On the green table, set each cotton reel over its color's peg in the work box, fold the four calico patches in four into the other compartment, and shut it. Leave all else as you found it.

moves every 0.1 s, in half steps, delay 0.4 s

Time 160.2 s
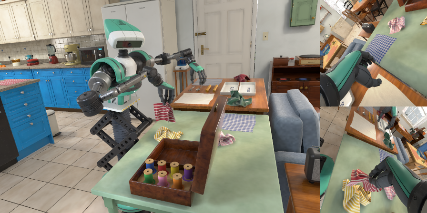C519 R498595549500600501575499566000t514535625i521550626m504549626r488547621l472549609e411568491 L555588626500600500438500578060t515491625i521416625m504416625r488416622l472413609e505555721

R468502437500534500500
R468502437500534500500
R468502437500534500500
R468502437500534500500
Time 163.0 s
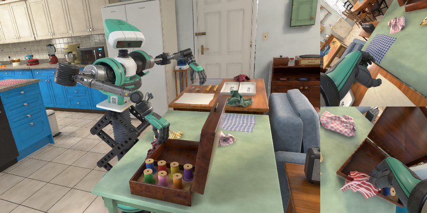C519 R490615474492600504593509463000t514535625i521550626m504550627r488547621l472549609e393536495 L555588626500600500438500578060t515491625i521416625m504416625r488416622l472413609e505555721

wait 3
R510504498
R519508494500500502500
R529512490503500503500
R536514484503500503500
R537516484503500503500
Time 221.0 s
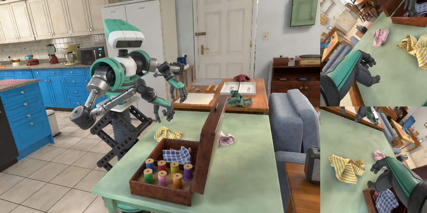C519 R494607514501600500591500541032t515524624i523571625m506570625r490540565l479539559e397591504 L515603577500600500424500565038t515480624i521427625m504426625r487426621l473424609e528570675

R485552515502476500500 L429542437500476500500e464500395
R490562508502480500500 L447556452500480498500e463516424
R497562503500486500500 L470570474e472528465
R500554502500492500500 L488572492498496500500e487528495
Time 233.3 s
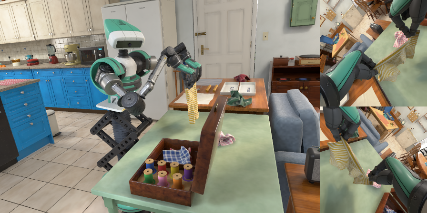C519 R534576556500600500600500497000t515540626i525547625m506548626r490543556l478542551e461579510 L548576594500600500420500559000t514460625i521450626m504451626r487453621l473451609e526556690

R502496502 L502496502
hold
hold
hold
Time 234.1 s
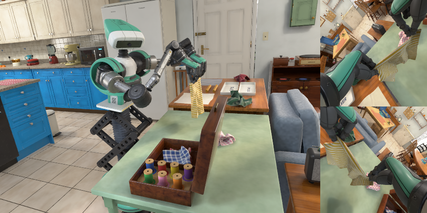C519 R540571560500600500600500491000t515540626i525547625m506548626r490543556l478542551e468573514 L555571599500600500421500561000t514460625i521450626m504451626r487453621l473451609e525555693

hold
hold
hold
hold
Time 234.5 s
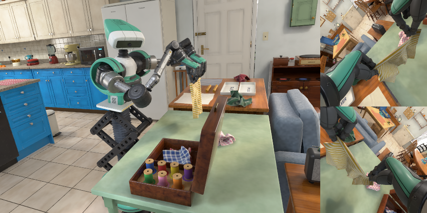C519 R540571560500600500600500491000t515540626i525547625m506548626r490543556l478542551e468573514 L555571599500600500421500561000t514460625i521450626m504451626r487453621l473451609e525555693

R511500496500502500500 L513500495500504498500
R527500490500502498500 L527500492500508498500
R542500487499502496500 L543502489499510496500
R552502483499502496500 L552502485499512496500
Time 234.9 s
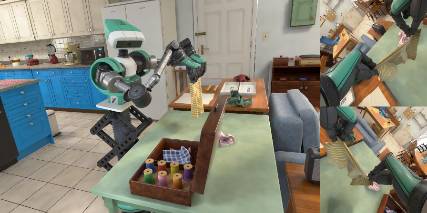C519 R540571560500600500600500491000t515540626i525547625m506548626r490543556l478542551e468573514 L555571599500600500421500561000t514460625i521450626m504451626r487453621l473451609e525555693

R556502482499502496500 L556502482499514494500
R555500480499502494500 L556500482499514494500
R553500481497504495500 L554500484499514494500
R553500481497504495500 L554500484497516495500
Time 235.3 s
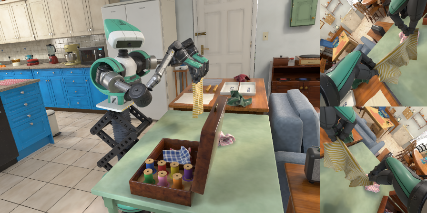C519 R545571559501600500599499490000t515540626i525547625m506548626r490543556l478542551e469572515 L561571598502600500423501564000t514460625i521450626m504451626r487453621l473451609e526555692

R554500483499502494500 L554500484497516495500e507496476
R556500482499502494500 L556500484499514494500e507494474
R556502482499502494500 L556500482499514494500e507498468
R553502481498502492500 L556502484499514494500e507500466
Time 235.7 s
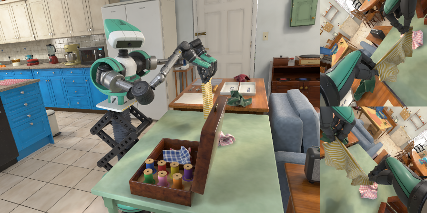C519 R557571555504600499599496488000t515540626i525547625m506548626r490543556l478542551e472570518 L573571594505600500431504572000t514460625i521450626m504451626r487453621l473451609e527556687

R553500481498502492500 L556502484499514494500e507496464
R553500481497504495500 L554502484499514494500
R550508483497504495500 L550506485499516494500
R540518487499504494500 L543514489497516495500
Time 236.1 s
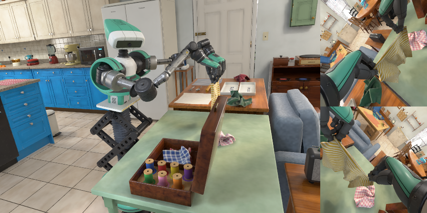C519 R569571551507600497599493487000t515540626i525547625m506548626r490543556l478542551e476567522 L584571590508600498439507579000t514460625i521450625m504451626r487453621l473451609e529555681

R512528498 L512526499499510494500
R479536508500502498500 L480536510499506496500
R460540515 L463540518
R457538517 L459538519500502500500
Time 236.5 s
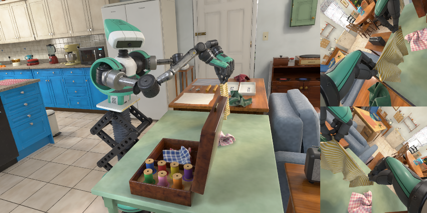C519 R580572547511599496598489485000t515540626i525547625m506548626r490543556l478542551e480564526 L596572587511599496449509585000t514460625i521450625m504451626r487453621l473451609e530555672

R459540517500502500500 L457538517500502502500
R460540515e473528479 L459540517
R460540515500502502500e473526479 L459540517500502502500
R458538515 L459538517
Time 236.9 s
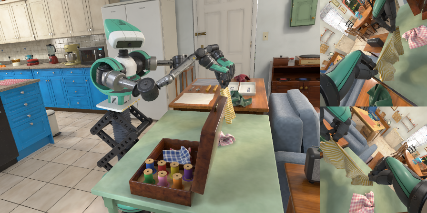C519 R579579548512599495598487483000t515540626i525547625m506548626r490543556l478542551e477569524 L595579588514599495454511588000t514460625i521450625m504451626r487453621l473451609e529559676

R458540515502502502500 L459540517502502502500
R460538515 L461538517e485508536
R460540515500502502500 L459540517500502502500
R459540517 L459538517
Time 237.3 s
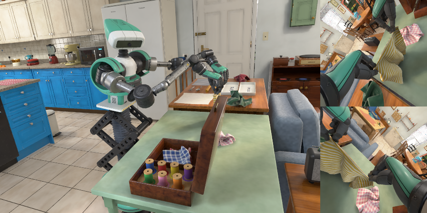C519 R570588552512599495598487482000t515540626i525547625m506548626r490543556l478542551e472576520 L586587592513599495455511589000t514460625i521450625m504451626r487453621l473451609e527564685

R459540517 L459540517500502502500
R460540515 L459538517
R460540515500502502500 L459538517500502502500
R458540515 L459538517502504502500
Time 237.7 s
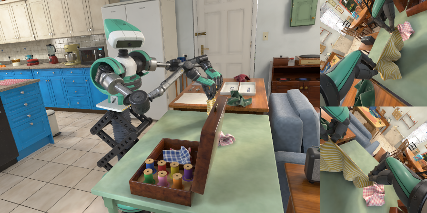C519 R562596555512599496597488481000t515540626i525547625m506548626r490543556l478542551e466582517 L577596595512599495456510589000t514460625i521450625m504451626r487453621l473451609e524567693

R459538517500502500500 L461538517
R460540515500502500500 L461540517
R461540517 L459540517500502500500
R458540515500502502500 L459538517
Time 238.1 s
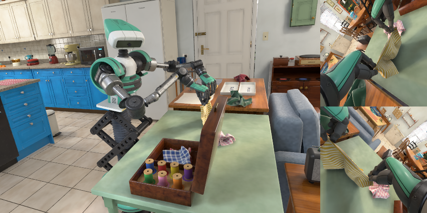C519 R553605558511599496597488480000t515540626i525547625m506548626r490543556l478542551e460588515 L569604598512599495457509590000t514460625i521450625m504451626r487453621l473451609e520570700

R459540517e476514491 L459538517500502502500
R460540515 L459540517
R460540515 L458540515
R459538517500502502500 L459536517500502500500
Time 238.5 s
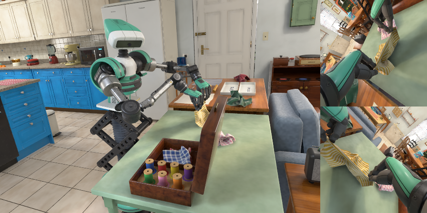C519 R544613562511599496597488479000t515540626i525547625m506548626r490543556l478542551e454593514 L560613602511599496458509591000t514459625i521450625m504451626r487453621l473451609e516571705

R457534517 L457534517e482494522
R455530518 L453532518502502502500
R451528519500500502500 L451526521
R449524519 L449522521501502504500
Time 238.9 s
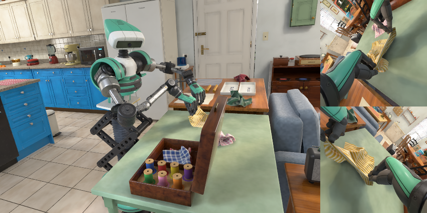C519 R536622565510599496597489478000t515540626i525547625m506548626r490543556l478542551e448596513 L551621605511599496459508591000t514459625i521450625m504451626r487453621l473451609e511573710

R449518521501500504500 L449518521
R449518521 L449516521501500504500
R451516519 L451516521
R456514515500500502500e481502496 L457514517502500502500
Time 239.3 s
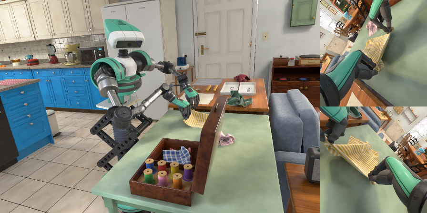C519 R526629569509600497597490477000t515540626i525547625m506548626r490543556l478542551e442599512 L542628609510599496460507591000t514459625i521450625m504451626r487453621l473451609e507572715

R466510513 L466512513
R477508509500500502500 L477508509500500502500
R487504505 L489504504
hold
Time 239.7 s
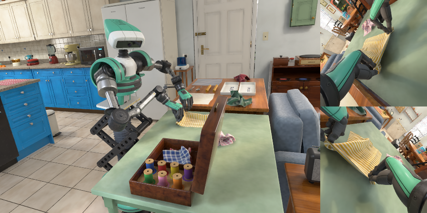C519 R515632573508600497597492477000t515540626i525547625m506548626r490543556l478542551e437602512 L531631613508600496460506592000t514459625i521450625m504451626r487453621l473451609e503571720

hold
hold
hold
hold
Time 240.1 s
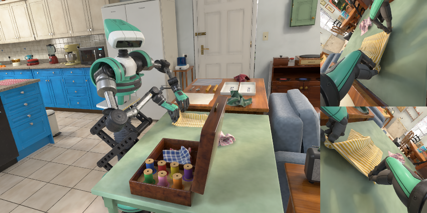C519 R510634575507600497597493477000t515540626i525547625m506548626r490543556l478542551e435602512 L526633615507600497460506592000t514459625i521450625m504451626r487453621l473451609e501570722

hold
Rt501515496i498497499m500495497r500500501 Lt502489496i499507497m500502498r500498500l499498501
Rt500504498i500507502m500505499r500499502l501499503 Lt501499498i500498500m500494499r500491501l498493501
Rt500491498i500515501m500515499r500499505l501498507 Lt501510499i500487500m500488499r500484501l499484501
R500500500t499485498i500518501m500517499r500498505l500498505 Lt501514500i499486500m500487500r500482501l500483500
Rt499485499i499511499m500513500 Lt501513501i499487500m500488501r501489499l501489499
Rt500492500i499507499r500500502l500500502 Lr500495499l501494499
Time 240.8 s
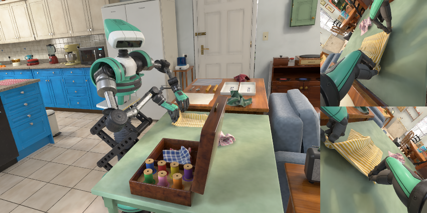C519 R510634575507600497597493477000t515541626i525548625m507549626r490543556l478542551e435602512 L526633615507600497460505592000t514459625i522449625m504450626r487452621l472450609e501570722

Rm500501500r500500502 Lt500502500
Rr500500502 Lr500499500
Rr500500502l501500501
Rr500500502
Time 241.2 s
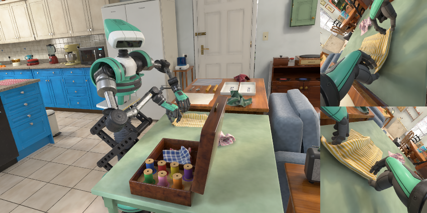C519 R510634575507600497597493477023t515528624i524565626m507567625r490541562l478539557e435602512 L526633615507600497460506592023t515472624i521434625m504435625r488434622l472433609e501570722

Rt500501500
Rr500499501
Rr500499501
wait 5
R496496501503500505500 L500484508503500505500
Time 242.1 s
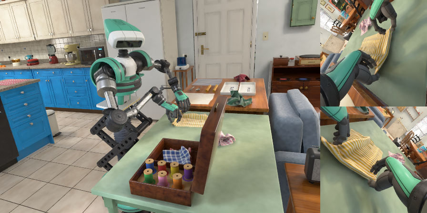C519 R510634575507600497597493477025t515527624i523567625m507567625r490540566l479539559e435602512 L526633615507600497460506592025t515473624i521433626m504433626r488433621l472430609e501570722

R490492502505500513500 L501466514504500509500
R486480501508498517500 L510448520504498509500
R485468499508494519500 L518438525504494507500
R491454496505490513500 L526432525501492504500
R500444492503488505500 L529434522500490502500
R512442487500488500500 L537438521500490500500
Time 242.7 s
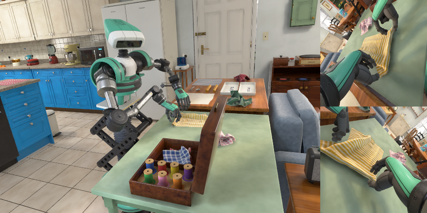C519 R508633576501600500597499477025t515527624i523567625m507567625r490540566l479539559e435602512 L526629617503600499460502592025t515473624i521433626m504433626r488433621l472430609e501568723

R521446483500488498500 L545442517500490500500
R535458480500492498500e522478489 L555450511500490500500
R546470476499496496500 L562456503500490500500
R552476475 L566462500500490500500
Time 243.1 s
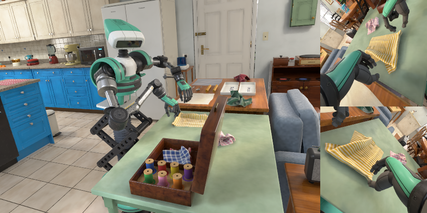C519 R507623574493600503599507484025t515527624i523567625m507567625r490540566l479539559e438599511 L531615622500600500454500589025t515473624i521433626m504433626r488433621l472430609e498561726

R552478477499500496500 L566464500500490500500
R552478477499500496500 L568464502500488500500
R552478477499500494500 L566464502500488500500
R546480478 L562466501500490498500e526500476
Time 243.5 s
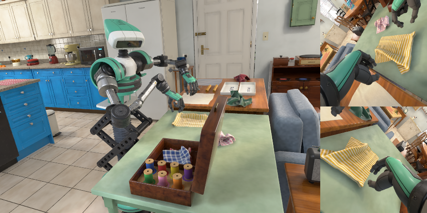C519 R515615570495600502599505489025t515527624i523567625m507567625r490540566l479539559e442595509 L543605624500600500448500585025t515473624i521433626m504433626r488433621l472430609e499559725

R541484481497502497500 L553470501500492498500e522496479
R534486485 L543476499500494500500
R524490489500500498500 L529484500500496500500
R513494493 L516490501
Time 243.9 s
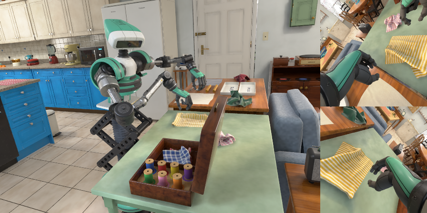C519 R526611565498600501599502489025t515527624i523567625m507567625r490540566l479539559e447593509 L557598625500600500441500581025t515473624i521433626m504433626r488433621l472430609e505561720

R504496499500500498500
hold
R498500500
hold
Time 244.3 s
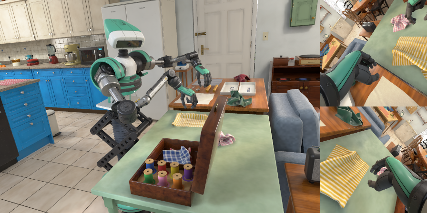C519 R533608562499600500599501489025t515527624i523567625m507567625r490540566l479539559e450591510 L565593625500600500438500579025t515473624i521433626m504433626r488433621l472430609e509561717

hold
hold
Rt500499500i500502501
Rt500491501i500511502m500506501r500499505l500499501
Rt500477502i499525502m499519502r499501524l501497514
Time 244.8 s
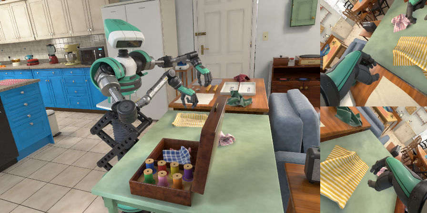C519 R533608562500600500599500489025t515527624i523567625m507567625r490540566l479539559e451591510 L566593625500600500438500579025t515473624i521433626m504433626r488433621l472430609e509561716

Rt500467500i498529500m498529502r496527549l499509538
Rt500471497i498525496m498530499r497558548l495541546
Rm498521498r499557527l491561528
Ri499507498r501534506l494552503
Rr501516498l498527493
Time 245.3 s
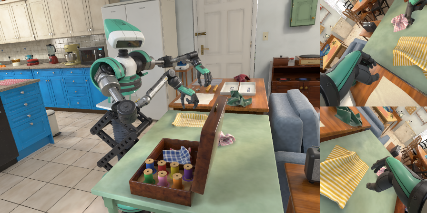C519 R533608562500600500599500489057t515511627i523586628m506580627r490539584l480536569e451591510 L566593625500600500438500579025t515473624i521433626m504433626r488433621l472430609e509561716

Rr500509498l500510495
hold
R498504502t500510501i500495501m500495499r500496499l500496502 L497504497500496500500t500495500i500505500m500505500r500505500l500505500
R497512503500504500500t500515501i500489501m500489499r500489500l500492504 L491516488500490500500t500496499i500503499m500502499
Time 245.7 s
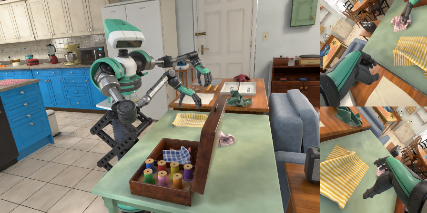C519 R533608562500600500599500489096t515488623i521606624m504606626r488599623l472598605e451591510 L566593625500600500438500579025t515473624i521433626m504433626r488433621l472430609e509561716

R497522505500506500500t500515501i500488501m500488500r500488500l500489505 L485532477500484500500t500499500i500502500m500502500r500501500l500501500
R495530507500508500500t500513500i500488500m500487500r500488500l500489503 L481544467500476500500t500499500i500501500m500501500r500501500l500501500
R496536509500510500500t500513500i500488500m500488500r500488500l500488502 L478550462500472500500t500496499i500503499m500503499l500501500
R494538509500512500500t500506500i500489500m500488500r500488500l500495500 L475552458500470500500t500498500i500502500m500502500
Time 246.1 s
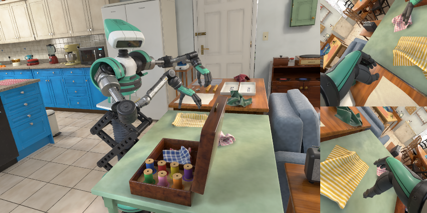C519 R533609562500600500599500488093t515494624i521602625m504603625r488602621l472599605e451591510 L565594624501600500436501577021t515471624i521435626m504436626r488435622l472433609e509561716

R493538508500512500500t500505500i500495500m500494500r500495500l500497500 L475554458500470500500t500498500i500501500m500501500
R493538508500510500500t500503500i500495500m500495500r500495500l500498500 L475554458502470500500t500502501i500499501
R497538505500508498500t500501500i500499500m500499500 L475554460502472500500t500499500i500501500m500501500
R497540505500506498500t500506500i500496500m500498500e492510502 L478554462500472498500t500501500i501500500m499500500
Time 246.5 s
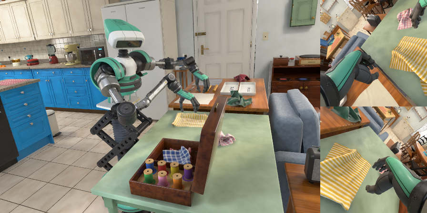C519 R532615564500600500598500482059t515512624i521585625m504586625r488586622l472583610e449594512 L561603617500600500424500565015t515468624i521438625m504438625r488437622l472435609e511565713

R498540502500504500500t500499500i500499500m500500501 L478558466500476500500m500499500e514532460
R498538500500502500500t500504500i500497500m500498500 L484562471500482500500m500499500e509528465
R498536500t500499500i500499500 L490562480500488500500
R498534500500500498500t500499500 L494560489
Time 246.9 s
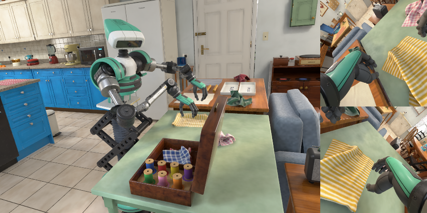C519 R531623565500600500597500475051t515514624i521580625m504581625r488579622l472581610e448597514 L556615609500600501412500548015t515468624i521438625m504439625r488437621l473435609e515572705

R500530500 L497550495
R500522500 L497540497500500498500
R500512500 L497526497
R500506500 L500512498
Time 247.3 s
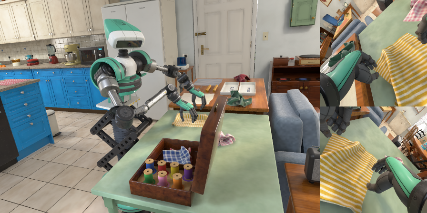C519 R530632565500600500597500474046t515517624i521578625m504579625r488579622l472581610e445599514 L553628603500600500407500536016t515469624i521438625m504438625r488437621l473435609e517578698

L500502500
hold
hold
hold
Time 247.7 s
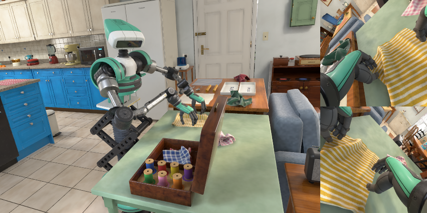C519 R531636565501600500597499474048t515515624i521578625m504579625r488579622l472581610e444600514 L553635602501600500407501536016t515469624i521438625m504438625r488437621l473435609e516582697

R498502500 L500502500
R498504500 L500504500
R500504500 L498506500
R500504500 L498504500
R500504500 L500504500
R500504500 L500504500
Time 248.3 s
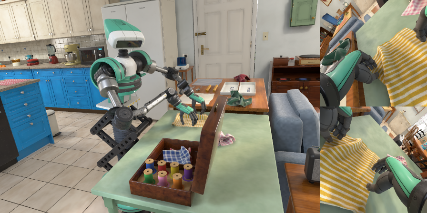C519 R530636565501600500597499474048t515515624i521578625m504579625r488579622l472581610e444600514 L553635602501600500407501536016t515469624i521438625m504438625r488437621l473435609e516582697

R500504500 L500504500
R500506500 L500504500
L500506500r500501500l500501500
Lt500496499i499502499m500501499r500506500l500506500
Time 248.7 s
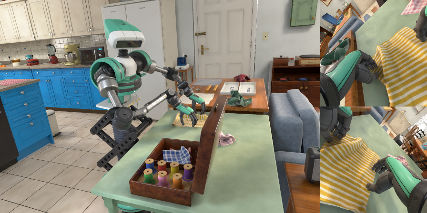C519 R531637565501600500596499474048t515515624i521578625m504579625r488579622l472581610e443601514 L553637602501600500407501536016t515469624i521438625m504438625r488437621l473435609e516583697

Lt501492498i499504499m500503499
Lt501490498i499505499
Li500503499
Lt500497499r500501500l500501500
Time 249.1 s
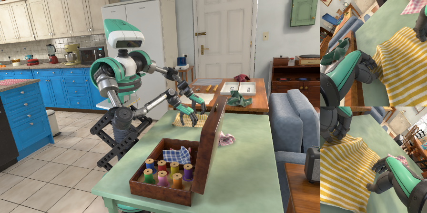C519 R531637565501600500597499474048t515515624i521578625m504579625r488579622l472581610e443601515 L553637602501600500407501536016t515468624i521438625m504438625r488438622l473436609e516583697

Lt500501500r500501500l500501500
Lt500504501i500499501m500500501r500501500l500501500
L502502502t500505502i500498501
L511504504t499505502m500499501
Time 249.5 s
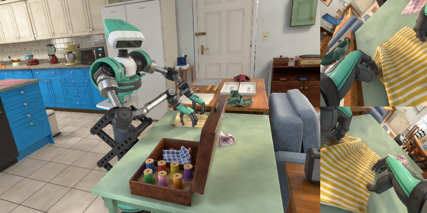C519 R531637565501600500597499474048t515515624i521578625m504579625r488579622l472581610e444601515 L553637602501600500407501536002t516459622i521443624m504441624r488443621l473441609e516583697

L518504506i500498501r500501500l500501500
R500504500 L522506508
L522506508
L522506508l500501500
L524506507
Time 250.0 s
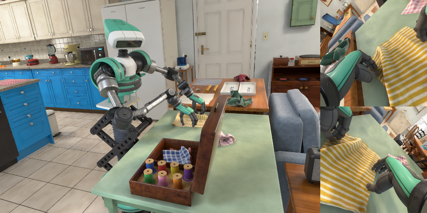C519 R531637565501600500597499474048t515515624i521578625m504579625r488579622l472581610e444601515 L553637602501600500407501537007t516463623i521442624m504441625r488444621l473442609e516583697

R500506500 L524504507
L522504508t499500500
L522504508
R500504500 L522506508
